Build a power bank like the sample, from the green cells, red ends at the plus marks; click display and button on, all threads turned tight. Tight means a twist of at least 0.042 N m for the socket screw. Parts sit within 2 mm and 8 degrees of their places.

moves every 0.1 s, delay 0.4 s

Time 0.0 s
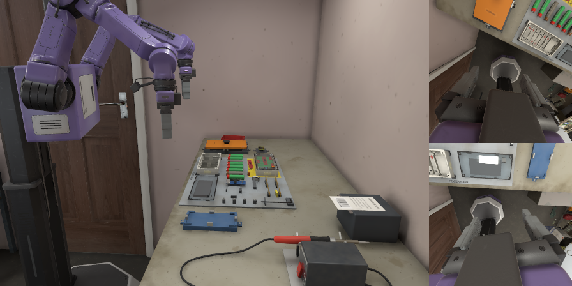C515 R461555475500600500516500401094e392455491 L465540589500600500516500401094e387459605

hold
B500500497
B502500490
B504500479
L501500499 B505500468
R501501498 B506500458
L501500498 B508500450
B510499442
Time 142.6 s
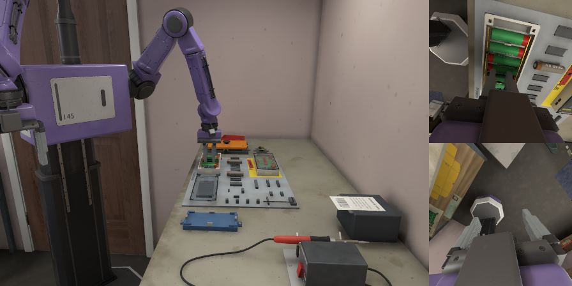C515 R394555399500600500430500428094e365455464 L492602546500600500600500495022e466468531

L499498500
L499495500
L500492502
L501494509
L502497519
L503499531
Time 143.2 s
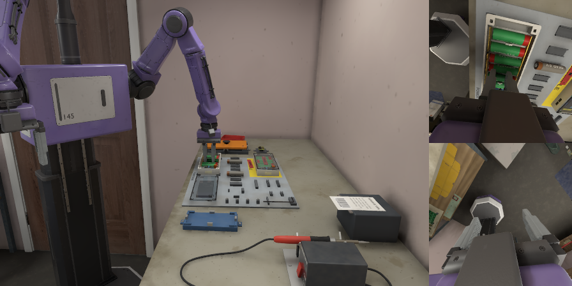C515 R394555399500600500430500428094e365455464 L492601546500600500600500495022e466468531

L505500538
L504500536
L503500527
L501500515
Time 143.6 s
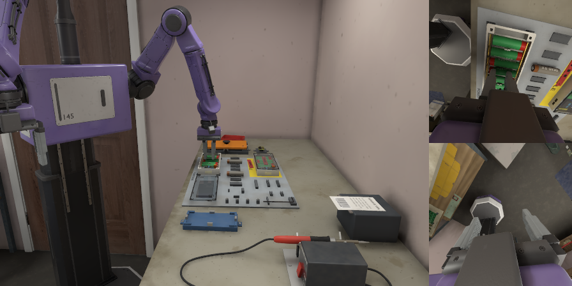C515 R393555399500600500430500428094e365455464 L492599551500600500600500495022e466467534

L500500506
hold
hold
hold
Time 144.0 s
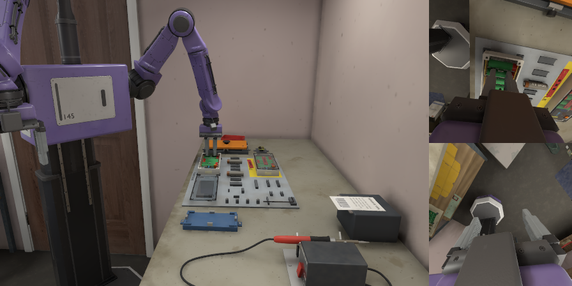C515 R394555399500600500430500428094e365455464 L494600562500600499600500495022e469467542

L500503500
L500506500
L500507500
L500505500
hold
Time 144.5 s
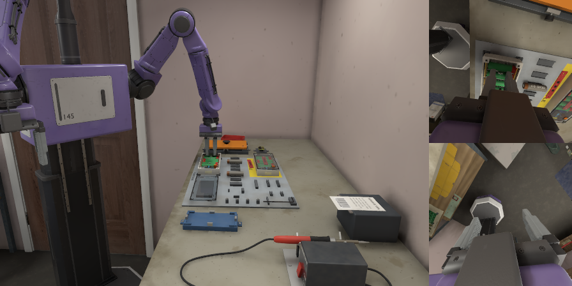C515 R394555399500600500430500428094e365455464 L494600562500600500600500495022e469467542

L500501500
hold
L499501500
hold
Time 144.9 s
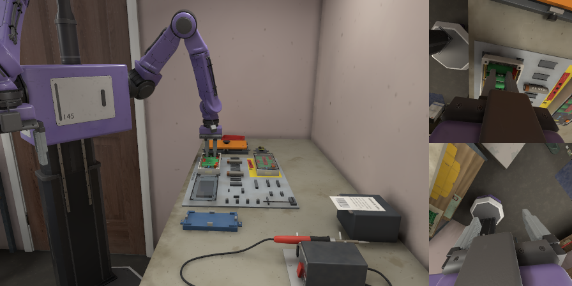C515 R394555399500600500430500428094e365455464 L494602562500600500600500495022e471468543

L498501500
hold
L498501500
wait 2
L499500500
L499498500
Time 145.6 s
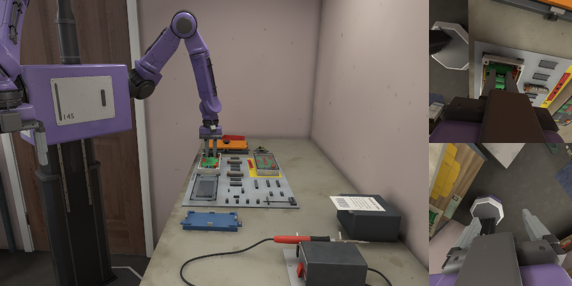C515 R393555399500600500430500428094e365455464 L493602562500600500600500495022e471468543

L499495500
L500492500
hold
hold
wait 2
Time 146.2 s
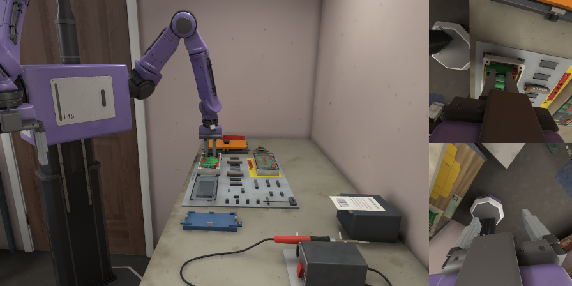C515 R394555399500600500430500428094e365455464 L493601562500600500600500495022e469467543

L501493500
L503487500500500500497
L511487500
L522492500500499500495
L537497500500498500500
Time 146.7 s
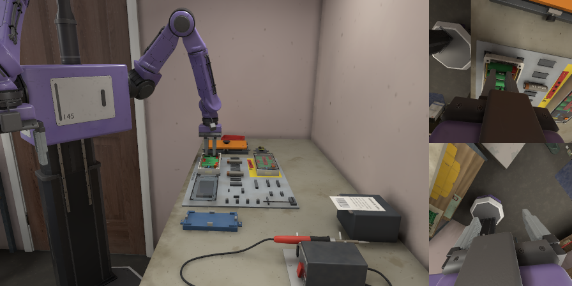C515 R394555399500600500430500428094e365455464 L493600562500600500600500495022e468467542

L549500500500498500495
L556501500500498500500
L557500500500498500500
L557500500500497500500
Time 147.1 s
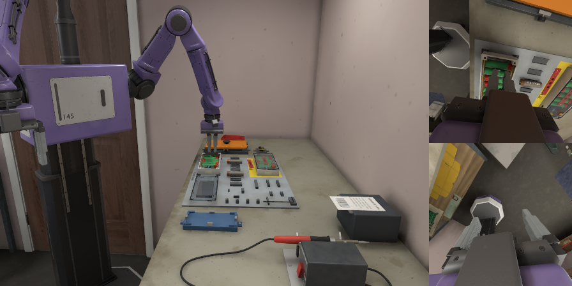C515 R393555399500600500430500428094e365455464 L498596562500600500600500496014e468467537

L555500500500497500492
L547503500
L537507500500499499500
L523516500
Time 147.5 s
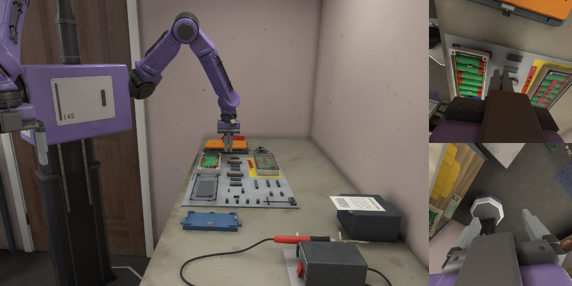C515 R394555399500600500430500428094e365455464 L518596562500600500600500498008e475476534

L512522500
L504522500
L501517500
L500509500
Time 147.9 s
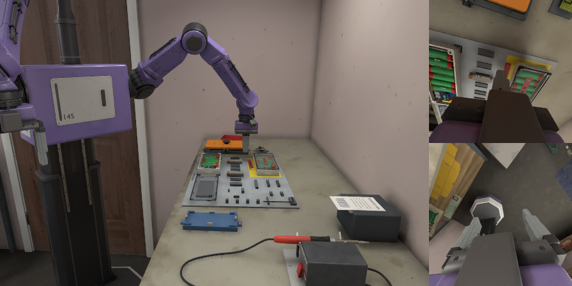C515 R394555399500600500430500428094e365455464 L534597562499600500600501501000e482484535

L499504500
hold
hold
hold
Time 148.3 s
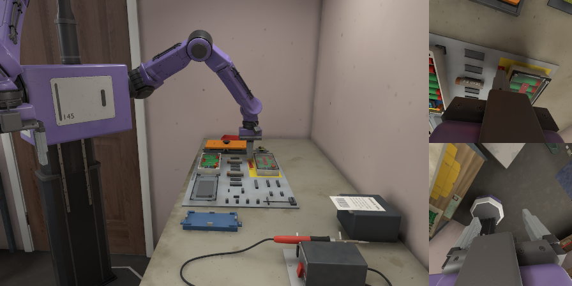C515 R394555399500600500430500428094e365455464 L536605563500600500600500501000e485488536

L500503500
L500506500
L500507500
L500505500
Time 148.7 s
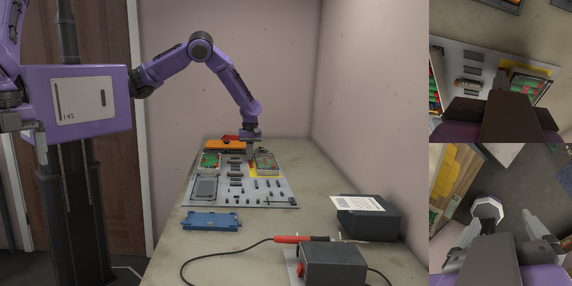C515 R393555399500600500430500428094e365455464 L535605562500600500600500501000e485488536

hold
hold
L498501500
L497501500
